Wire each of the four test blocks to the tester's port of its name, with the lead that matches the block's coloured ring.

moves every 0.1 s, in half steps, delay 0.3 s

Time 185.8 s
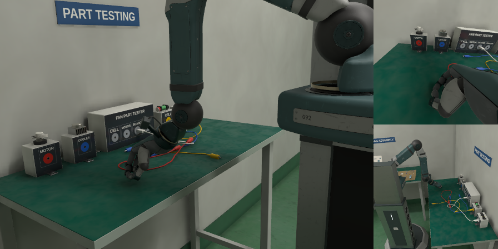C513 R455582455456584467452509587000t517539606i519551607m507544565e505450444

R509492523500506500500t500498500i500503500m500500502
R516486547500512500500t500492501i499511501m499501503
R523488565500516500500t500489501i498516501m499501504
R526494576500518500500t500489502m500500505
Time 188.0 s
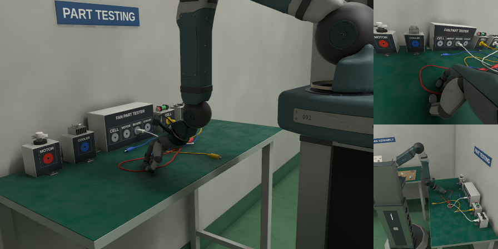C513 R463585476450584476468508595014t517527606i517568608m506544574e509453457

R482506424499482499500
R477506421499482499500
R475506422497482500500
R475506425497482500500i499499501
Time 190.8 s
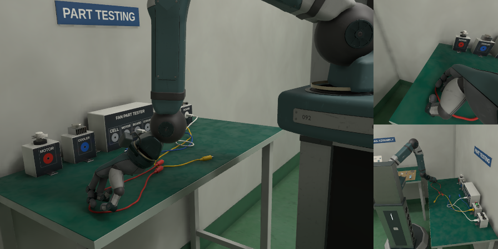C513 R446580418468584456428509569013t517527606i517567608m506544574e501448423

hold
R500502500
hold
hold
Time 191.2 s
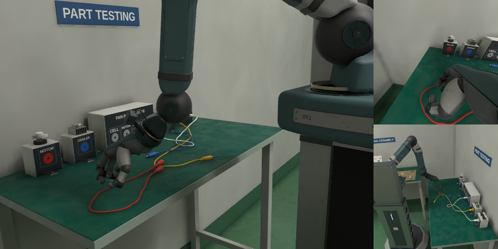C513 R448574425465584457432509573014t517527606i517567607m506544574e505443426

R500486517503504506500t499497500i499503500
R502468538503508511500
R506450562506512517500i500502500
R509442582509514520500i500501500
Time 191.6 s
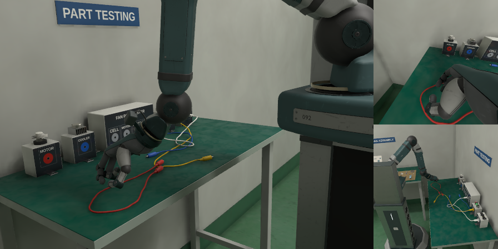C513 R448573427464583458433507574014t517527606i517568607m506544574e506442427

R516452595511518517500t500499500
R524468602510520513500
R531484606509522508500
R538496607509522506500
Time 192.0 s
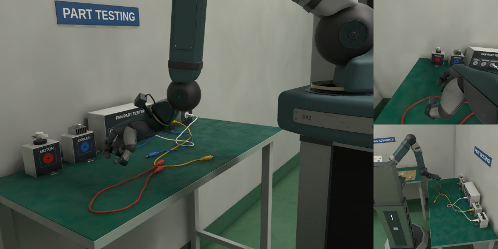C513 R449562444449580468441495581018t517524606i517570608m506544574e512437434

R541502607509522503500
R541502607510522501500
R539502609508522500500
R541506607507522499500
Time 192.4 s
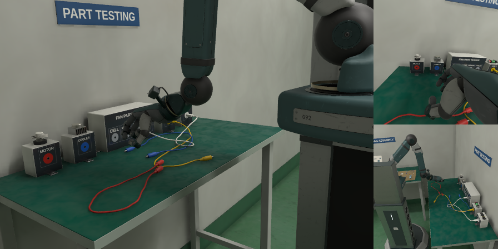C513 R456560467441579482455487588018t517524606i517570608m506544574e516437445

R538522604501520490500
R533538600491518480500
R529548587484514473500
R528554572480512472500
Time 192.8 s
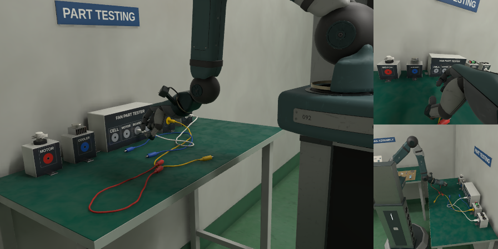C513 R464562490441581494469485594018t517524606i517570608m506544574e521440456

R522546555481508476500
R515534539486506480500
R510518524491504489500
R507508513497502494500
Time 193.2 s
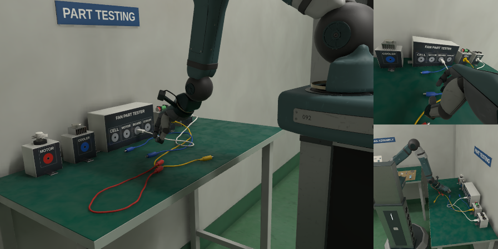C513 R469573505457589487476503597018t517524606i517570608m506544574e523444464

R504502507
R503502503499500499500
hold
hold
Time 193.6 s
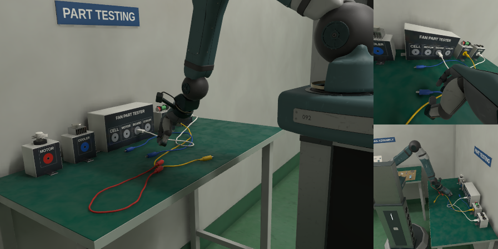C513 R471576508462591483478508597018t517524606i517570608m506544574e523446466

R493510501t500502500i500499500
R484522502501498501500t500503499i500497499m500500499
R479526502501496501500t500503500i500497500m501500500
R482526502t500503499i500497499m500500499
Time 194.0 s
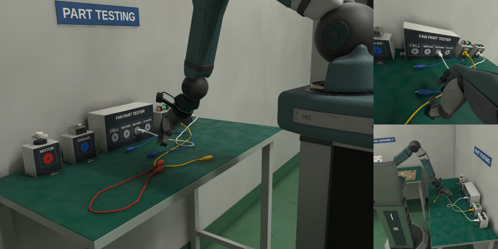C513 R470577508462591483478509597018t517524606i517570608m506544574e523446466

R484528499500498500500t500501501i500499501m500500501
R486528497500498500500t500502499i500497499m500500499
R490522499t500498501i500500501m500500501
R499516499t501499500
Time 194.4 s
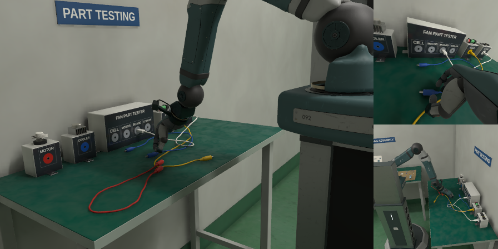C513 R466583508462591483476509597013t517527606i517567607m506544574e519452468

R500508500
hold
Ri499503502
R500506497
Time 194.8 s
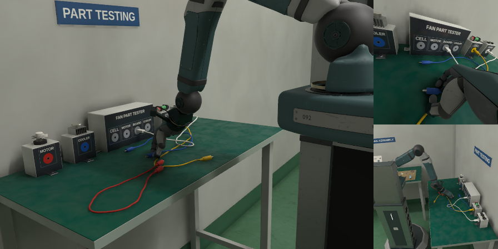C513 R465586509462591483475508597013t517527606i518565606m506544574e517455469

Rt500505500i500498502
Ri500497502
hold
Rt500503500i500496501
Ri500496501
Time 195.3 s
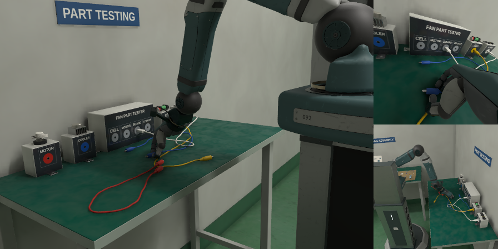C513 R465586509462591483475508597008t518530606i518563607m506544575e518455469

Rt500502500i500496501
Rt500499500i500499501
Rt500503498i500497499m500500498
Rt501509495i501492496m500500497
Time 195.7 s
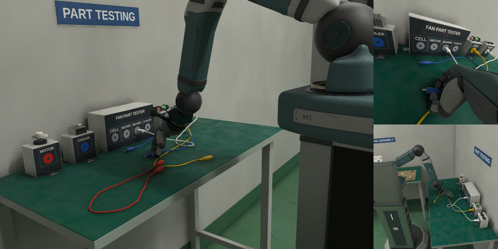C513 R465586509462591483475508597005t518532606i518560607m506544575e518455469

Rt501513493i502489494m500500497
Rm500500497
Rt501512495i502489495m500500497
Rm500500497
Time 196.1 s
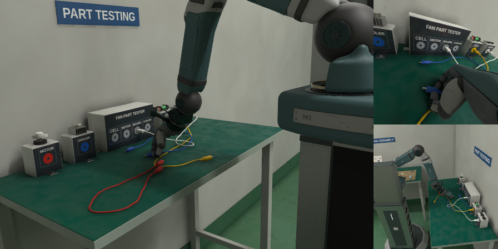C513 R465586509462591483475508597001t518535605i519558606m506544572e517455469

Rm500500497
Rm500500497
hold
Rm500500497
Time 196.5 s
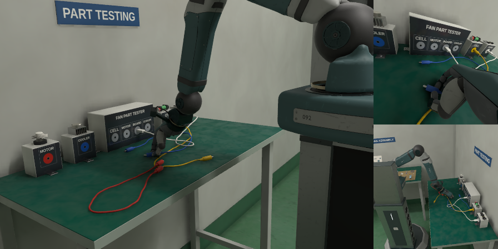C513 R465586509462591483475508597000t518535605i519557606m506544568e517455469

hold
hold
Rm500501498
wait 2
R500484497
R500462500497502500500
R502438518492512500500t501510495i502490495
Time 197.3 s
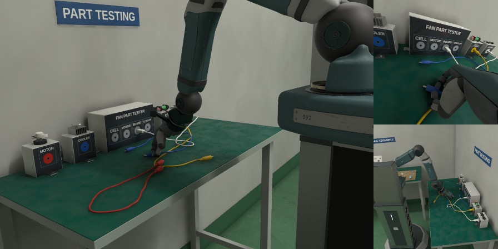C513 R465586509462591483475508597001t518535605i519557606m507545563e517455469

R507426538483522500500t500506497i501494497m500501499
R510424552477532500500t500504498i501495498
R510430561473538502500
R512450568472542503500
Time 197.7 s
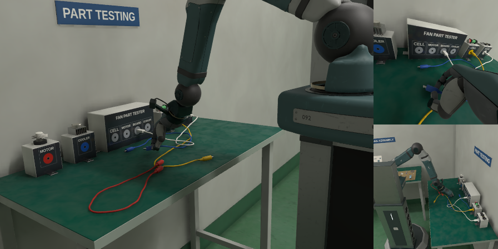C513 R465577511461590481481513597001t518535606i519557607m507545563e523446466

R513470575470546502500
R515486579469550500500t501506497i501494497
R515494579470550499500t501508496i501493496
R515496573473546499500t501509495i501491495
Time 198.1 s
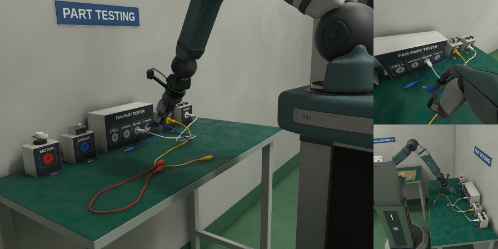C513 R467563524453585476510532594002t518535606i519557607m506546562e528443468

R515496565479540499500t501510495i502490495
R512498551484532499500t501512494i502489494
R509498537489524500500
R504498521493514499500t501514493i502487493
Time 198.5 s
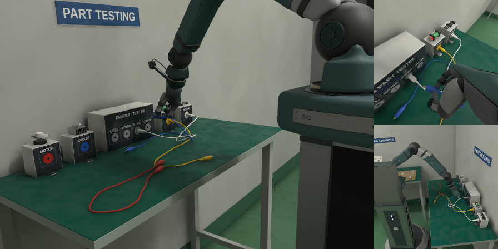C513 R469562541445580477541551575002t518535606i519557607m506546562e529450475

R502498513497508500500t501512494i502489494
Rt500508497i501492497
R501500501t501506498i501494497
hold
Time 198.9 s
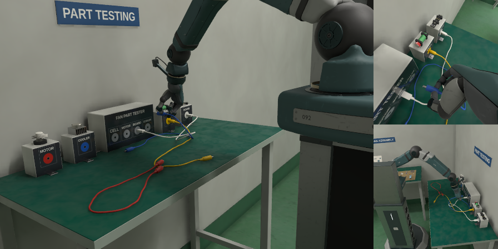C513 R471561548442579479553556564001t518535606i519557607m506546562e529454478

Rt501506497
R500500500499500499500
hold
hold
